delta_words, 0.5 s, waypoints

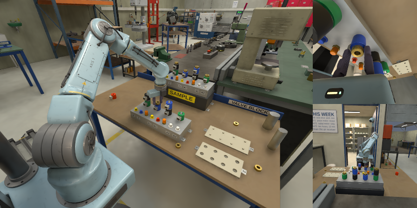R 23 458 725, 0 100 0, 88 0 48, 35. Base. Camera 572, 0 55 84, 100 0 0

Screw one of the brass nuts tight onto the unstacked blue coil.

R left 14 up 2 away 8 ccw 65 B500500500
